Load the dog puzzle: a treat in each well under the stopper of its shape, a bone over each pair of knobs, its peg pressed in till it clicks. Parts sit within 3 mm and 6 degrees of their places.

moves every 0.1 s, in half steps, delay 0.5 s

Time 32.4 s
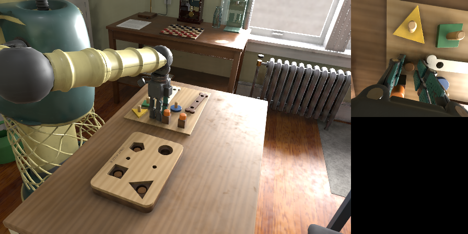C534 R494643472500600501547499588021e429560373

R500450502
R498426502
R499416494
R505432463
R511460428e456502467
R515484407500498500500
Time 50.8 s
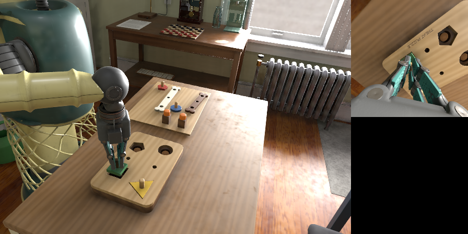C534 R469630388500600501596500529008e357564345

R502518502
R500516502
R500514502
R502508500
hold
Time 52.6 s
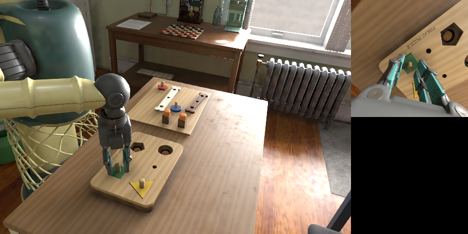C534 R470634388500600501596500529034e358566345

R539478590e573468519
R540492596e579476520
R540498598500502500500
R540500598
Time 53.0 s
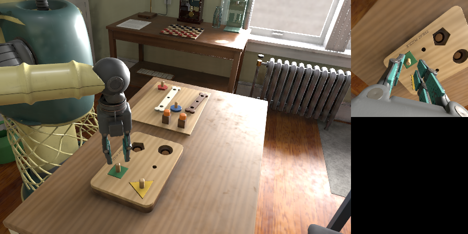C534 R471618393500600501596499529034e360559347

R540500598
R542500597
R542500597
R540498598e582484542
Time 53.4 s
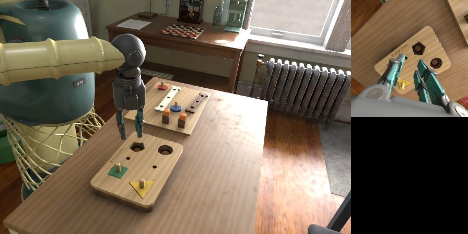C534 R479615411500600500596500529034e377552352

R540498598
R540500596
R540500596
R540500598
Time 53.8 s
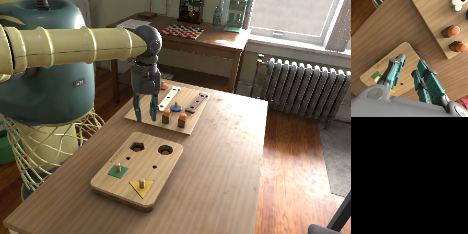C534 R490615435499600500596501528034e396545361

R540504596
R540510594
R540522592
R535536584
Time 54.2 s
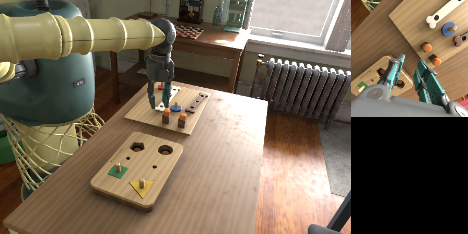C534 R499615457499600500596501528034e415542372

R528546565
R519552542
R509548523
R503536510
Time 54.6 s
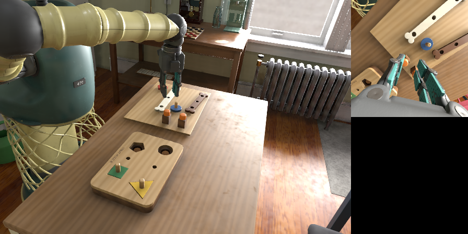C534 R506617475499600500596501528034e432540387

R500522504
R500508500500498498500
hold
hold
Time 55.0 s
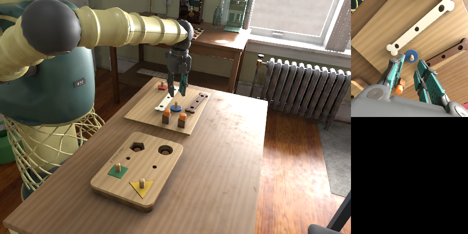C534 R512627488499600500596501528034e442544395

hold
R500500498
hold
R500502498
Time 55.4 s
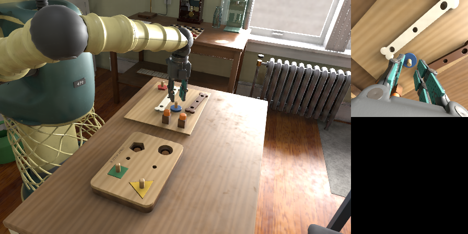C534 R512631489500600500596500529034e443545395

hold
hold
hold
R500516500
R500534500
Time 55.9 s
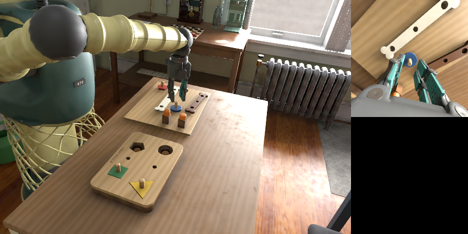C534 R512631488500600500596500529034e442545394

R500536500
R498524500
R498510502
hold
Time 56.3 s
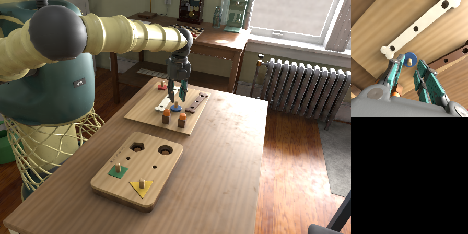C534 R512634488500600500596500529034e443545394

R500500500
R500500500500500500466
hold
hold
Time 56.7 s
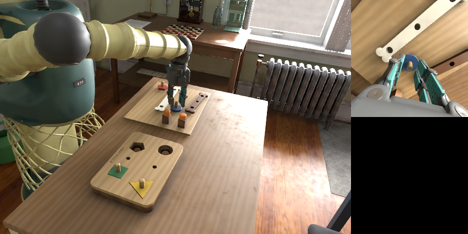C534 R512638488500600500596500529034e444548394

hold
hold
hold
R500478498
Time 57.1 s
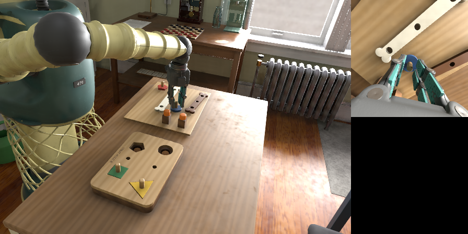C534 R512638488500600500596500529009e444548394

R499454494
R497436476
R494430454
R491440431
R490456417
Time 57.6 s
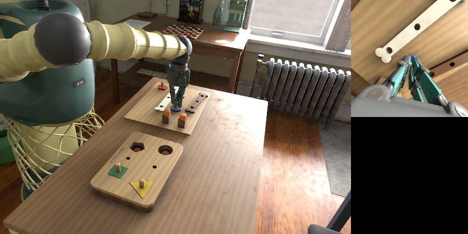C534 R512638488500600500596500529008e444547394

R490474406
R490484403
R488492403
R488496403
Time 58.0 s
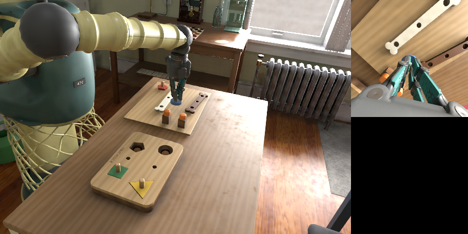C534 R511623479501600500596499529008e435542388

R490500401
R490502401e446524452
R488502401
R488506403
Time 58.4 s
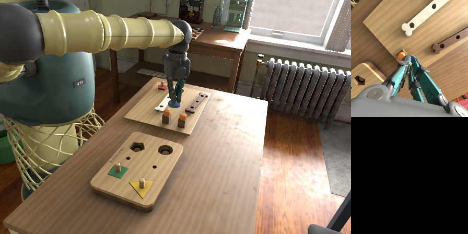C534 R508619457501600501596499529008e421543376

R489514409
R492524416
R494534436
R497538458
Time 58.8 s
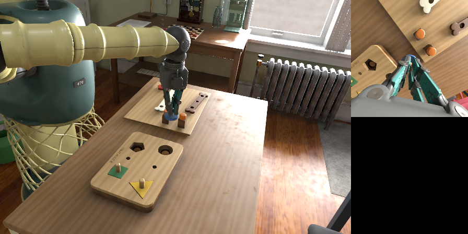C534 R506619435501600501596499529008e408548365

R498534480
R499526494
R500514500
hold
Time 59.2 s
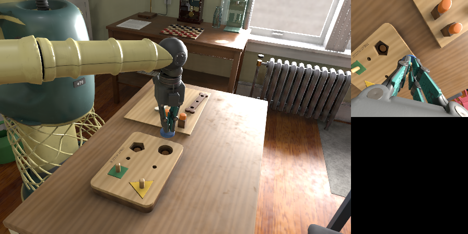C534 R504623418500600501596499529008e399553358

hold
hold
hold
R500500502
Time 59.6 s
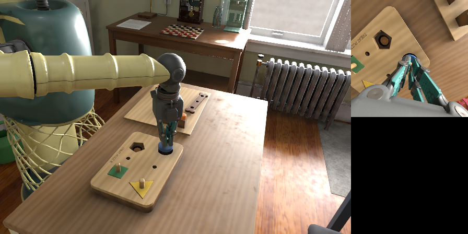C534 R503630414500600500596500529008e398556357

R500498504
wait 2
R500500500
hold
R500504500
R500510500
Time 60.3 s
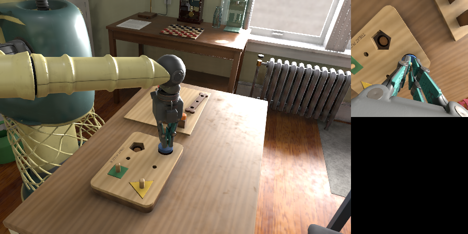C534 R503630414500600500596500529008e399556357

R500516500
R500520500
R500514500
R502506500
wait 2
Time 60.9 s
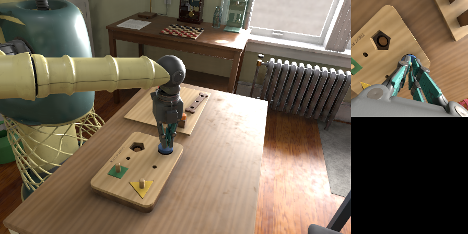C534 R503632414500600500596500529008e399557357

R500500502500500500526
hold
hold
hold
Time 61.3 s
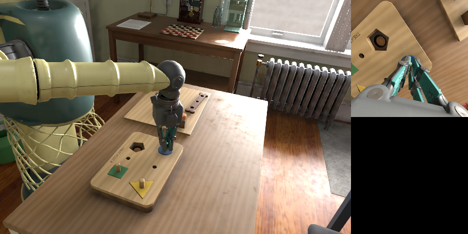C534 R503634414500600500596500529008e399558357

R500496500
R500474500
R499452508
R497440537
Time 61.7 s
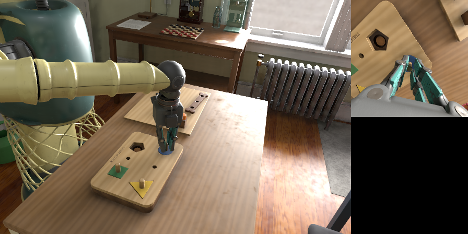C534 R503634414500600500596500529034e399558357

R495442569
R493458590e532472526
R493478602
R493494606
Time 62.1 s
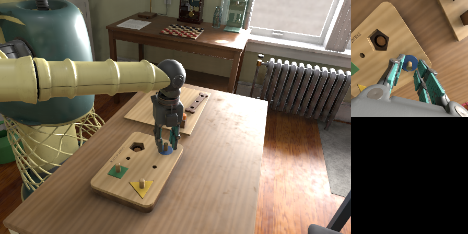C534 R504630414500600500596500529034e399555357

R494498610
R492498610
R493500608
R494500610
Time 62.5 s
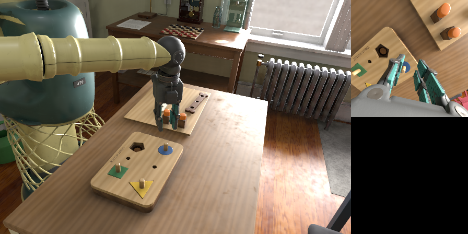C534 R502619433500600500596500529034e405548363

R494500610
R494500610
R493500608
R493500608
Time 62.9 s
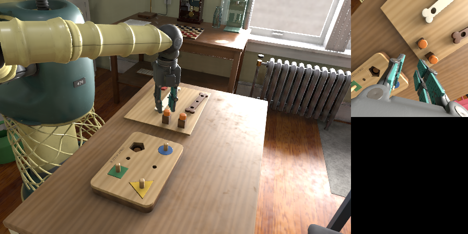C534 R500619457500600500596500529034e417543373

R492500610
R491500608
R493500608
R493500608
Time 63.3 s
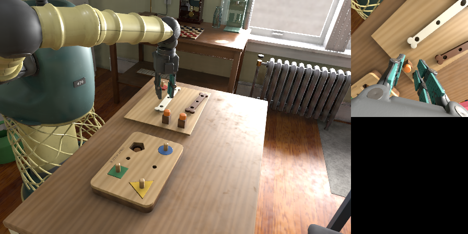C534 R499619478500600500596500529034e430538386

R493504608
R493514604
R494524596
R495538575
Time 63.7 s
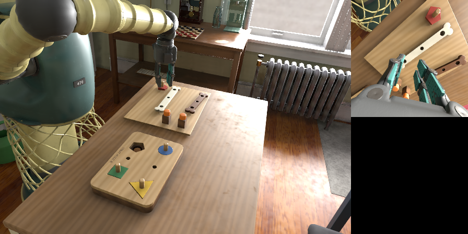C534 R498619502500600500596500529034e442533403

R498546549
R499540524
R499528510
R500516502
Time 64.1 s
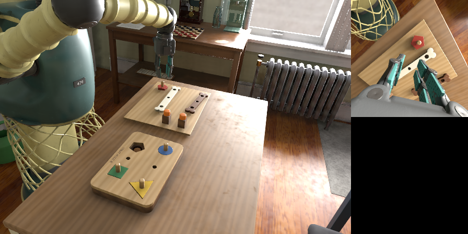C534 R496622528500600500596500529034e452532421

hold
hold
hold
R500518498
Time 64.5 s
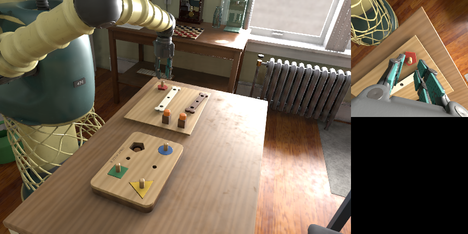C534 R496630536500600500596500529034e458536428

R500534496
R500534498
R500522500
R500512500
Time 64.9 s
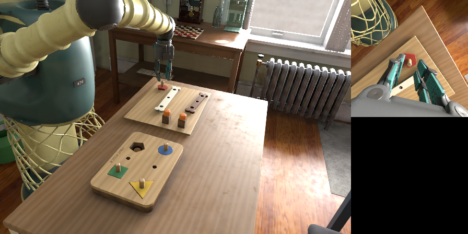C534 R496632536500600500596500529034e458536428

hold
hold
R498500500500502500466
hold
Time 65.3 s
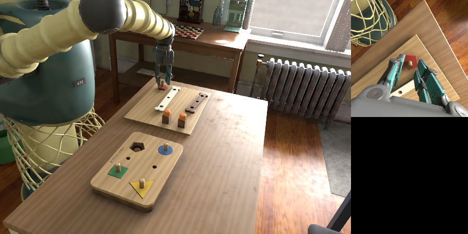C534 R496638535500600500596500529034e459539428

R500500502
hold
hold
hold
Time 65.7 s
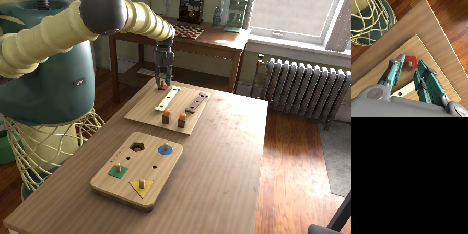C534 R496638535500600500596500529029e460539428

R500476496
R499454488500502500500
R493448461500508500500
R489454431500510500500
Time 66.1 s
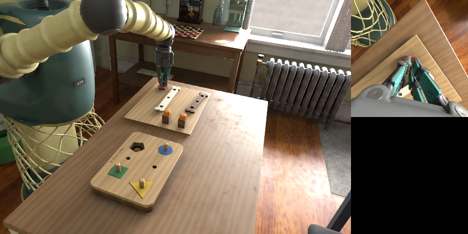C534 R496638535500600500596500528008e460539428

R489468411500510500500
R488484403500512500500
R490494401498512502500
R487498399498512502500
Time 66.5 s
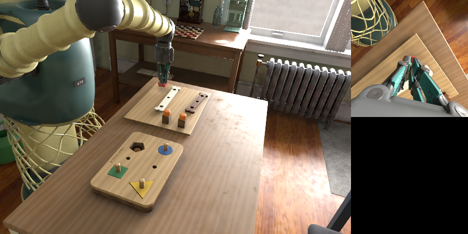C534 R495629529500600500597499525008e455535424

R487500397498512500500
R487498397498512500500
R487498399500510502500
R487500399500510500500
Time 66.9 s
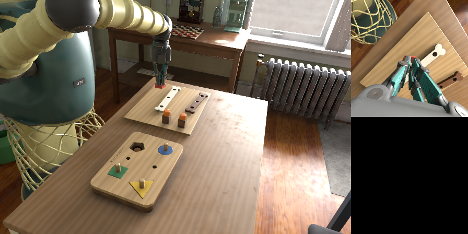C534 R492626510500600501598499517008e444533406

R487500397498512500500
R487498399498512500500
R488498401498512500500
R487500399498512500500
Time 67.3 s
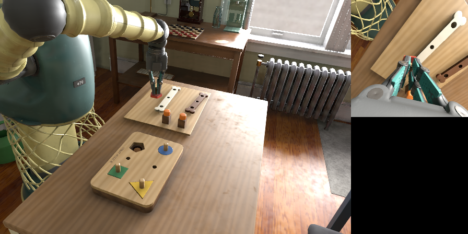C534 R489626488500600501600500509008e430535388

R490500401498510500500
R487500399498512502500
R487500399500512502500
R487500399500512500500
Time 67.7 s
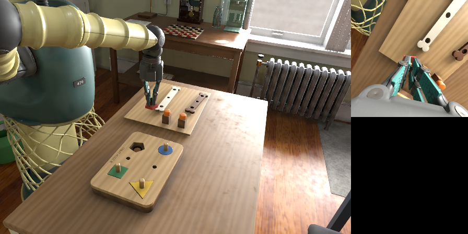C534 R486626465501600501600499500008e413537374

R490500403498510500500
R491500408498510500500
R491506425498510500500
R490510439498508500500
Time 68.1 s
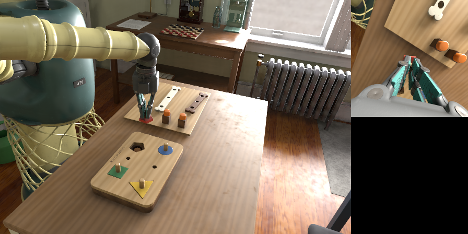C534 R483626439500600501599500490008e397542363

R495514460e478520485
R499514478498502500500
R501512492500502500500
hold
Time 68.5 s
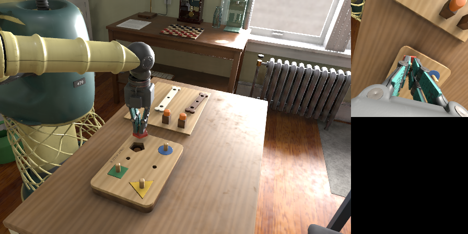C534 R481627422500600501599500483008e383546356

hold
hold
hold
R500498502
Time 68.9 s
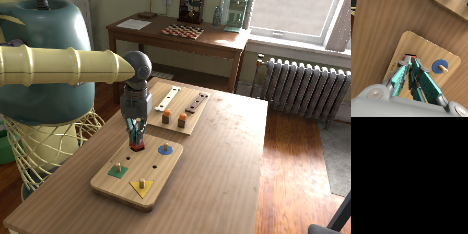C534 R480630416500600501598500480008e380549353

hold
R500498502
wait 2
R502508502
R502516502
R502518502
R500516502
R500514500
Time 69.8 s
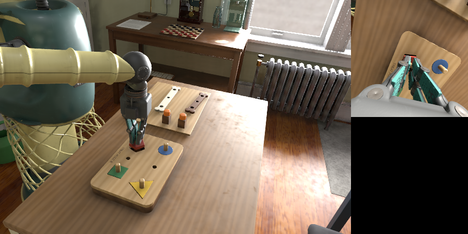C534 R480630416500600501598500480008e380549354

hold
hold
hold
R502500502
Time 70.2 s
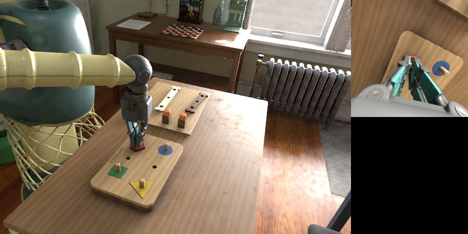C534 R480632417501600500598499480008e381550353

R502492502
R502484502500500500500
R500484500
R498490498
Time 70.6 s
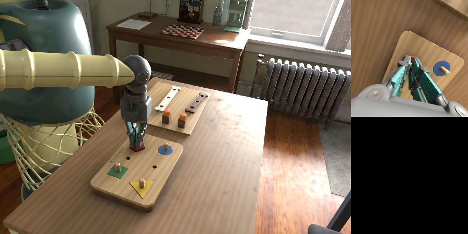C534 R480633416500600500598500480008e380550353

hold
hold
R500500502
hold
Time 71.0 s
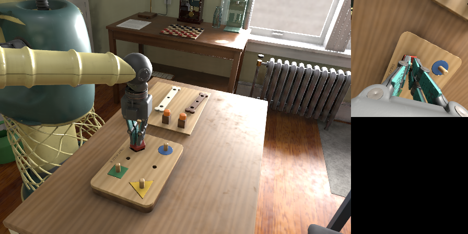C534 R480630416500600500598500480008e380549354

hold
hold
R500502500
hold
R502500502
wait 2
R500506500500502500500
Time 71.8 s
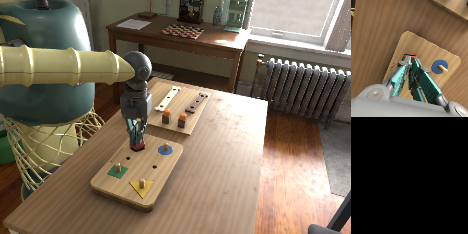C534 R480630416500600500598500480008e380549354

R500512500500504500500
R500516502
R500518502
R502518500
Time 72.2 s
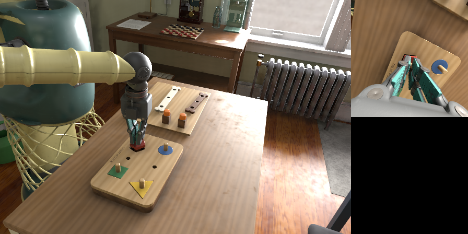C534 R480630416500600500598500480008e380549354

R502522500
hold
R504522501
hold
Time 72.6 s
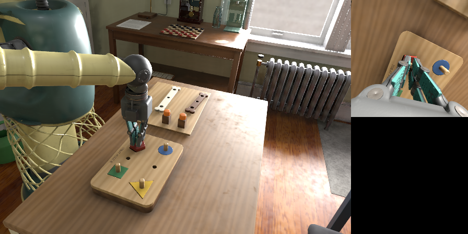C534 R480632417500600501598500478008e381550353

hold
R502506502500500500526
hold
hold
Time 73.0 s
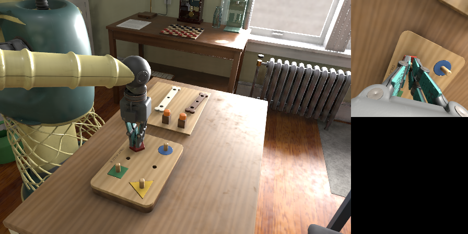C534 R480635416500600500598500478008e381550353

hold
R500492500
R500472500
R500450504500500500512
